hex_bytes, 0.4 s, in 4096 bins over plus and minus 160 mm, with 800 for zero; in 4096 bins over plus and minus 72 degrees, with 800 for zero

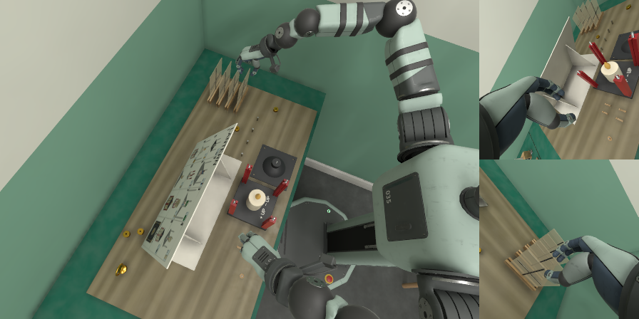R 84 677 626, -1 100 -1, -95 -1 31, 27, tips 13 19 104, 20 60 105, 5 59 105, -8 34 56. L 88 590 16, -1 100 0, 68 0 -73, 39, tips 13 -14 104, 20 -66 105, 6 -66 105, -8 -34 55. Base. Camera 880, 8 92 38, 100 -8 0

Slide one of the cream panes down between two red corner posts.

7B18369298027F7852A7680080080080080080080080080080080080080080080080080080082B800800800800800800800800800800800800800800800
